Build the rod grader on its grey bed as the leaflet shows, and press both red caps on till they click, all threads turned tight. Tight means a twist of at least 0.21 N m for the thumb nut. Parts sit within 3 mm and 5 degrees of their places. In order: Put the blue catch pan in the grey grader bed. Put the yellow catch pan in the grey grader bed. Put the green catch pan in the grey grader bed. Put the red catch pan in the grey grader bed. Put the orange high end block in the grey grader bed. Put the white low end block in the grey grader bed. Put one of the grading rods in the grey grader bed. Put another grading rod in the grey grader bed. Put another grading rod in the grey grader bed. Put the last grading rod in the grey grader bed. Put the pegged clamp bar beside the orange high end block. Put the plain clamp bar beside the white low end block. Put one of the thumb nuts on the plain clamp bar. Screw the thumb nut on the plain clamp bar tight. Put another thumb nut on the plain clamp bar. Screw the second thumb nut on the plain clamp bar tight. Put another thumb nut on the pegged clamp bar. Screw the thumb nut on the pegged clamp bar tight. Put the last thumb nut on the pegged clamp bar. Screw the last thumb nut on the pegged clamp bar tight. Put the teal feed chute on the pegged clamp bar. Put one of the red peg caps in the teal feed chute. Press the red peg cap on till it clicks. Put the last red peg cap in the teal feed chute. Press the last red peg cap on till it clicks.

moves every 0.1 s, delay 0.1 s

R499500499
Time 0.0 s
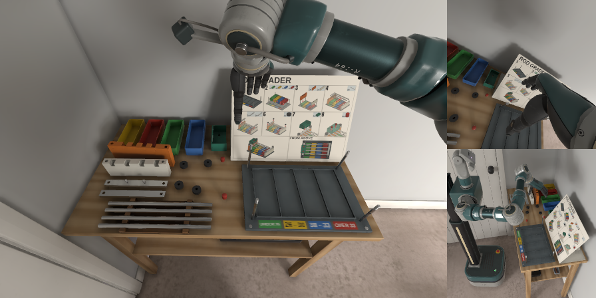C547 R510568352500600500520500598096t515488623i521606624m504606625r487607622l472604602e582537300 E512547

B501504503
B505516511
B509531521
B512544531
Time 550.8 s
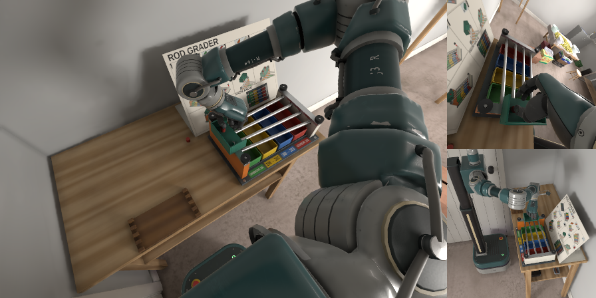C559 R503624351491600500597508521016t515532624i524563626m506563626r490540565l479539559e556541342 E468559

R501513499499500498500
hold
hold
Rt501498502
hold
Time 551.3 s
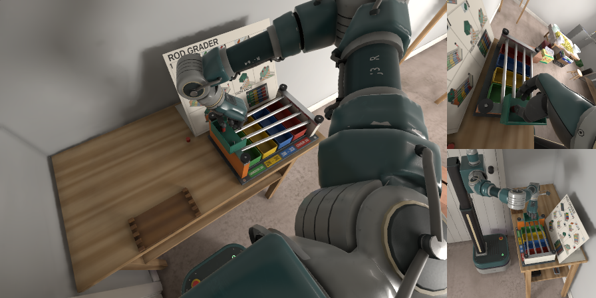C559 R503624352491600500597509522016t514532624i524563626m506563626r490540566l479539559e556541342 E468559

hold
Rt501497502
Rt501497501
R501512498
R501507498t502497501
R501500498t502495501i500502500m500501500
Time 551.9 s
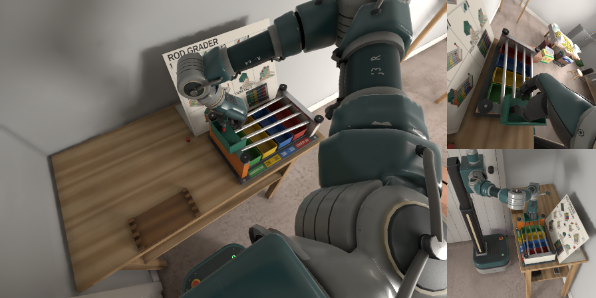C559 R503623351491600500597509522017t515531625i524563626m506563626r490540566l479539559e557541342 E468559

R500492498t501493501i500504500m500504500e498492499
R499486498500502499500t501493500
R499486497500506499500t499498499
R499492498500510500500t499501499
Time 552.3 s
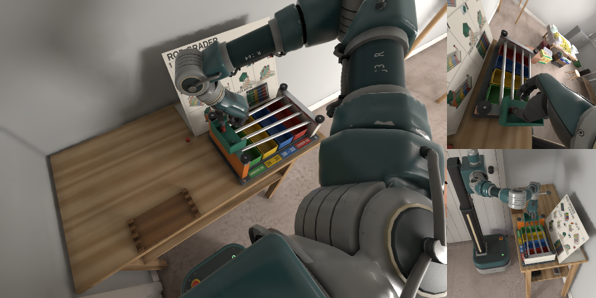C559 R503620350492600499598508520026t516525626i524566626m506566626r490540566l479539559e556538340 E468559

R499495499500515500500t499503499
R498496499500518500500
R497496499500518501500
R496495500501518501500
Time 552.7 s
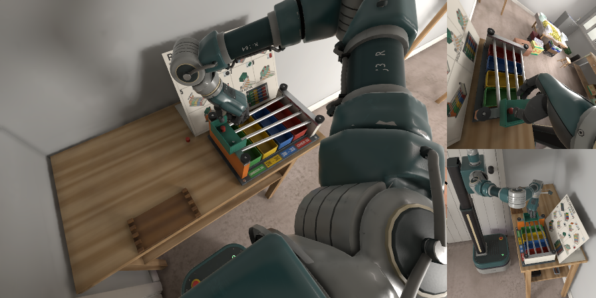C559 R503617350492600501600508500025t515526624i524567626m506567626r490540566l479539559e555538340 E468559

R496495500501519501500
R494496500500519501500
R492497500500519501500
R491497500500519500500
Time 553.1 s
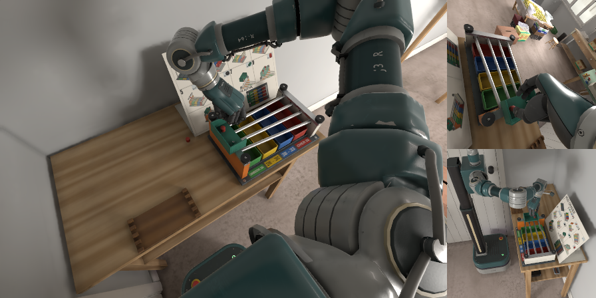C559 R501615351491600504596509472025t515527624i524567626m506567626r490540566l479539559e554538341 E468559

R490497500500519500500
R489498500501518501500e492500502
R488498501501518501500e494498501
R487498501501519501500
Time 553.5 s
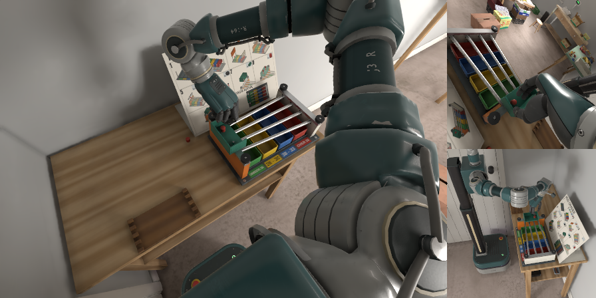C559 R497615351492599506584510446025t515527624i524567626m506567626r490540566l479539559e552539341 E468559

R487499501500519501500
R489499501500518501500
R490499501501518501500
R490499500501519501500
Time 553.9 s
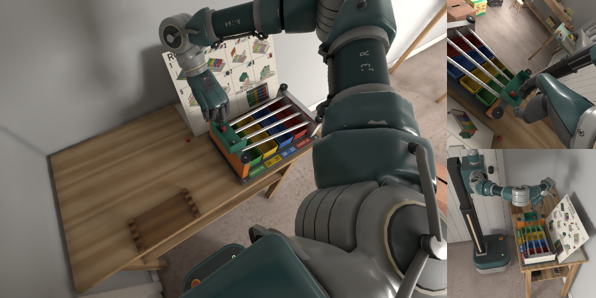C559 R492614353493599509565511425025t515527624i524567626m506567626r490540566l479539559e549539342 E468559

R490499500501519501500
R490499501501518500500
R491499501501518500500
R491500501501519501500
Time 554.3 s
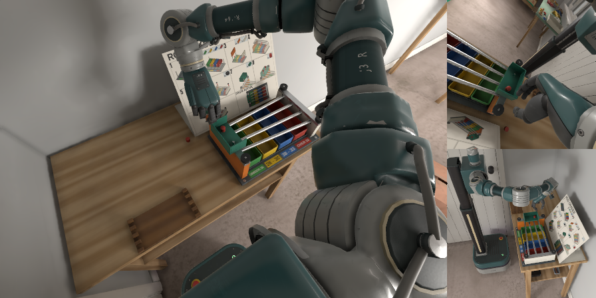C559 R487614354496599512539513409025t515527624i524567626m506567626r490540566l479539559e548540342 E468559

R491502501501519501500
R489504501501519500500e497501501
R487507501500519500500e495500501
R486509502501518500500e494505502
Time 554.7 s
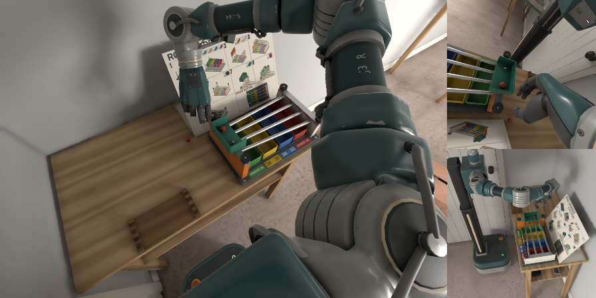C559 R483615355499599514511514402025t515527624i524567626m506567626r490540566l479539559e547541343 E468559

R485511503501518501500e495507502
R484513503501519501500e495508502
R482516503501519500500
R481518503501518500500
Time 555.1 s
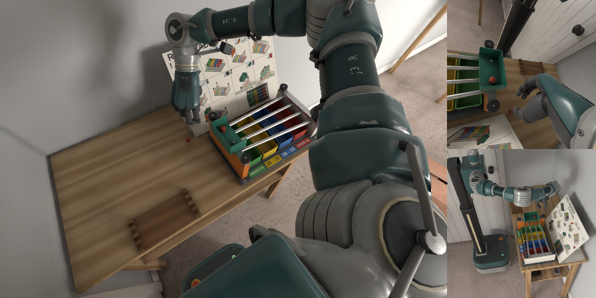C559 R476621357503599514483515403025t515527624i524567626m506567626r490540566l479539559e544544344 E468559

R482519503501518500500
R485520503501519500500
R488520502501519500500
R490521501501518500500
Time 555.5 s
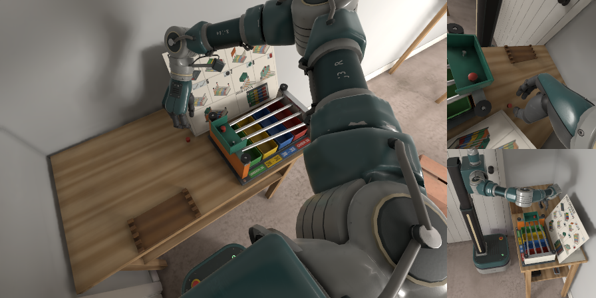C559 R470628358507599514460515410025t515527624i524567626m506567626r490540566l479539559e542547344 E468559

R491521500501518500500
R493522500501519500500
R495521500502519500500
R497521499501518500500
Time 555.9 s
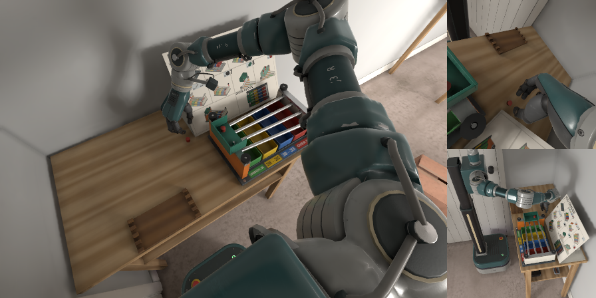C559 R466638359512599512436516425025t515527624i524567626m506567626r490540566l479539559e541551345 E468559

R498519499501516500500
R498517499501514500500
R499513499501510500500
R499509498500505500500
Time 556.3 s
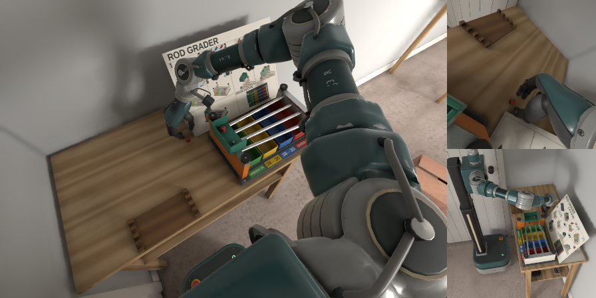C559 R465647359515598509419518444025t515527624i524567626m506567626r490540566l479539559e541554345 E468559

R500504498
hold
R500499499501500501500
hold
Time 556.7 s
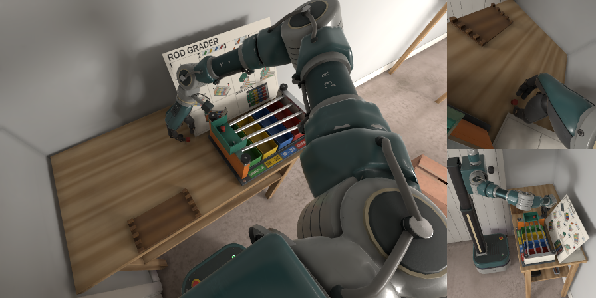C559 R465649359515598509417517446025t515527624i524567626m506567626r490540566l479539559e541554345 E468559

hold
R499502499
R499506498
R499512498
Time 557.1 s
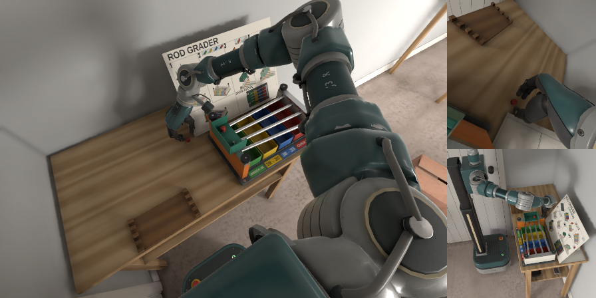C559 R465650359514599509417517447025t515527624i524567626m506567626r490540566l479539559e541555345 E468559

R500516498
R500514499
R500509498500500500500
hold
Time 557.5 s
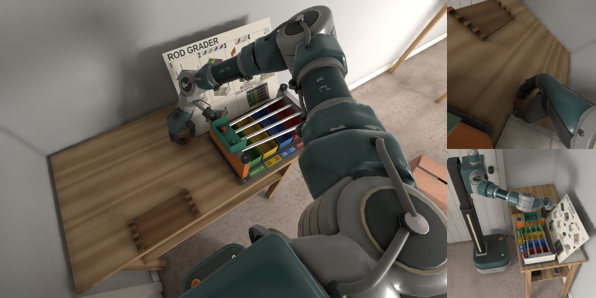C559 R465656359515599509417517447025t515527624i524567626m506567626r490540566l479539559e539559345 E468559

R500501499
Rt500503500i500498500m501497500
Rt500505500i500495500m500495500
Rm500495500
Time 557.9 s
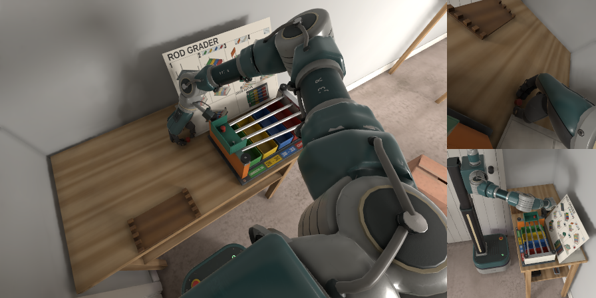C559 R465656359514599509417517447022t515528624i524565625m506565626r490540566l479539559e539559345 E468559

Rt500504500i500495500m500494500
Rt500504500i500495500m500495500
Rt500504500i500495500m500494500
Rt500499500i500495500m500494500
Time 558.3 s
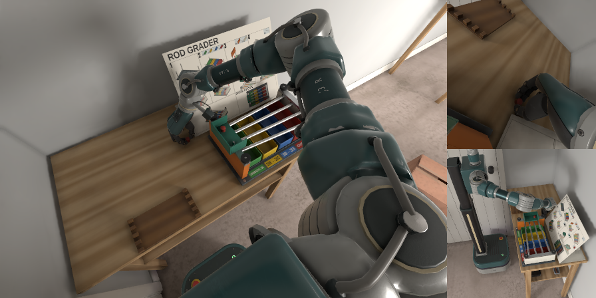C559 R465656359514599509417517447011t515533625i524558626m506558626r490540566l479539559e539559345 E468559

Rt500503499i500499499m500499499
Rt501508498i499498499m500498498r500500499l500500499
Rt501514496i499498499m500498498r500500497l501500497
Rt501513496i499496499m500496498
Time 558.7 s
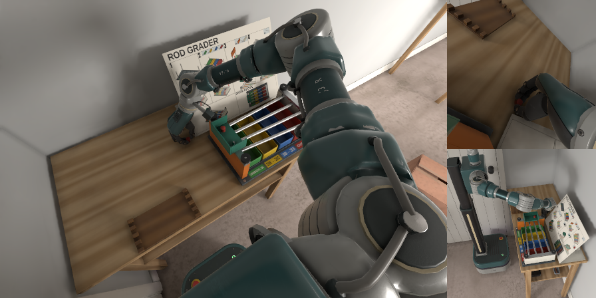C559 R465656359514599509417517447009t515534624i524557625m506557625r490540564l479539558e539559345 E468559

Ri499495498m500494497r500500497
Rr500500497l501500497
hold
Rr500500497
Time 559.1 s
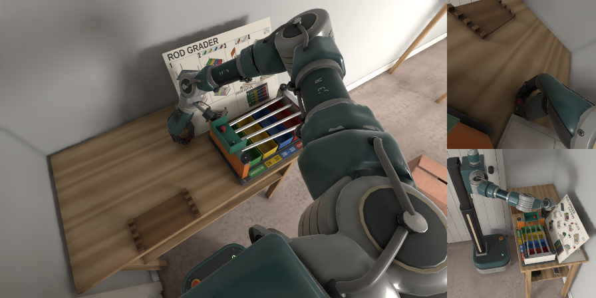C559 R465656359514599509417517447008t515534624i524557625m507557625r491540561l480539555e539559345 E468559

R500498498r500500497l500500498
R500494498
R500489499500499500500
R500482499500495500500r499501499l500501499
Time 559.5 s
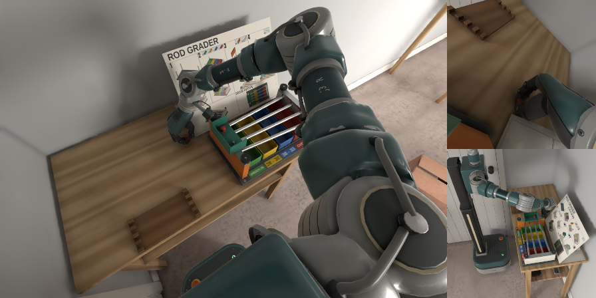C559 R465654359514599509417517446008t515535624i524557625m507557625r491540558l479539553e540558345 E468559

R500476499500490500500
R501470498500486500500
R502466497500483500500r500501499l500501499e499484500
R503466496500482500500
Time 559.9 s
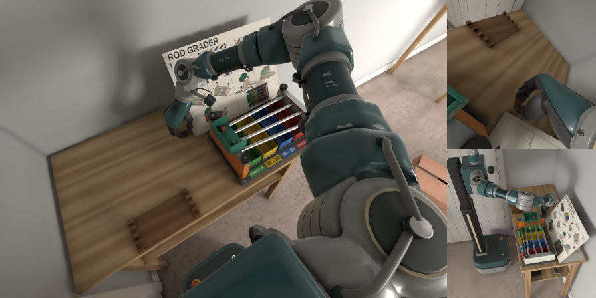C559 R466644359513599511427517434008t515535624i524557625m507557625r490541557l479540552e541554345 E468559

R504468496500482499500
R506472496500481499500r500501499l500501499
R507474495500481500500
R508478494500481500500
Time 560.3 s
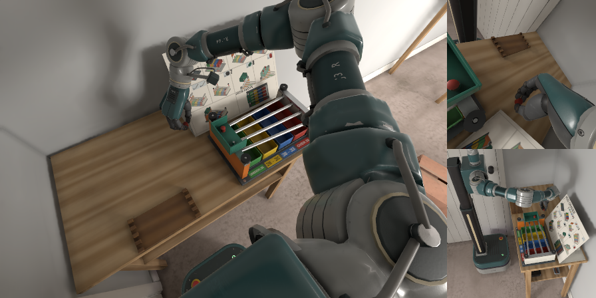C559 R468631358509598515449517416008t515535624i524557625m507558625r490542556l478541551e541548344 E468559

R509480494500481499500
R510483493500482499500
R510485492500482500500
R511488492500481500500
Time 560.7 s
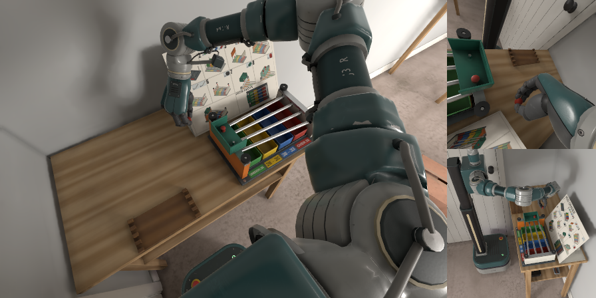C559 R472622355504598517477518404008t515535624i524557625m507558625r490542556l478542551e543544344 E468559

R512490492500481499500
R512492492500481499500
R512493492500482500500
R512494492500482500500
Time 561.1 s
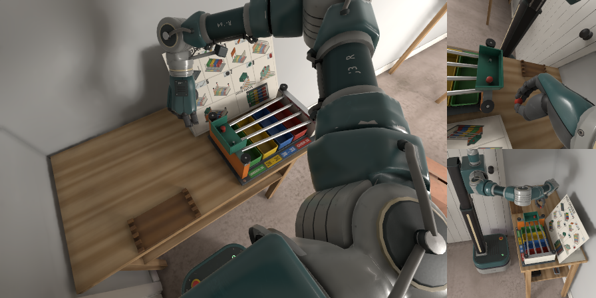C559 R477619352499598518505518402008t515535624i524557625m507558625r490542556l478542551e545542343 E468559

R511494492500481500500
R509494493500481499500
R509495493500482499500e499494499
R508495494500481500500
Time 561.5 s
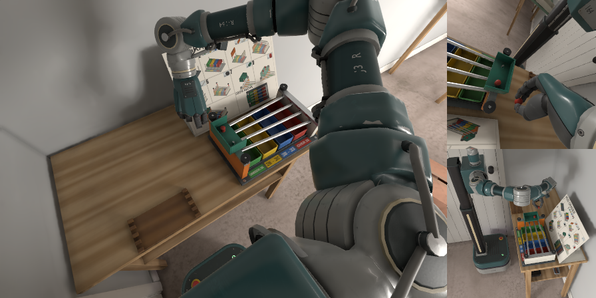C559 R481616350495598517530518406008t515535624i524557625m507558625r490542556l478542551e546541343 E468559

R507495494500481500500
R507496494500482499500
R506497495500481499500
R504497496500481500500
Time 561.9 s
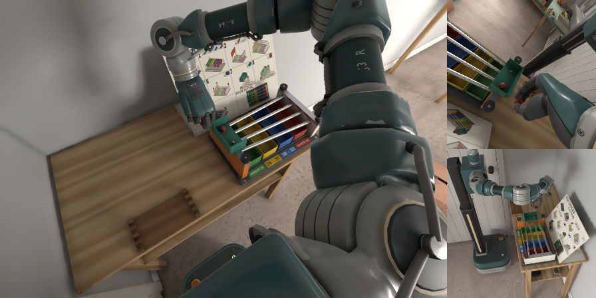C559 R484615348491598515555518418008t515535624i524557625m507558625r490542556l478542551e547539342 E468559

R503497496500481500500
R503497497500482500500
R502498497500482500500
R502498497500481500500
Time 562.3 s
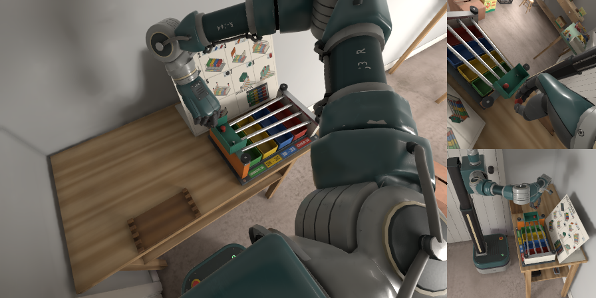C559 R486614347486598511575518437008t515535624i524557625m507558625r490542556l478542551e546538342 E468559

R502498497500481499500e499494499
R503498497501482499500
R504499496501482500500
R506498496500481500500
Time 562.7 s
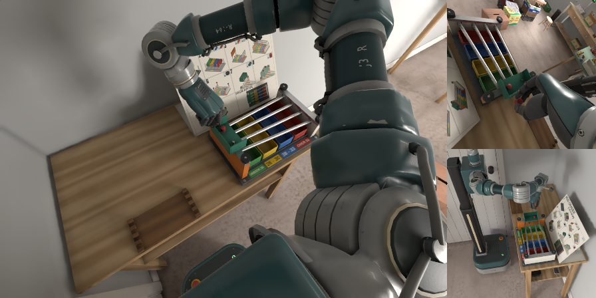C559 R487613346484598508590518461008t515535624i524557625m507558625r490542556l478542551e546536342 E468559

R507497496500481500500
R508498495500481500500
R510498494500481500500
R512497493500482500500
